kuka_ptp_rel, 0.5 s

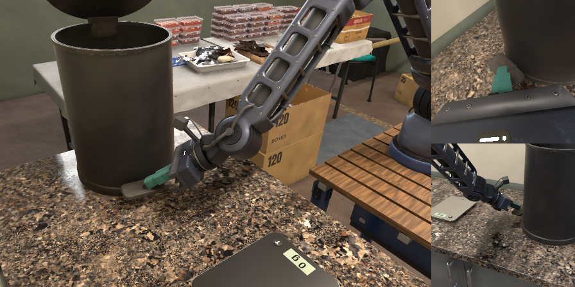R joints -75 39 7 101 -114 31 -49, 372 784 59, 53 64 -56, 77 -64 0, 0. Camera -191 1058 537, 67 -54 -52, -61 -79 4

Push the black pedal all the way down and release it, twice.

PTP_REL {A1 -2.81, A2 -4.21, A3 0.66, A4 1.47, A5 7.91, A6 1.43, A7 -6.09}
GRIP(52.1)
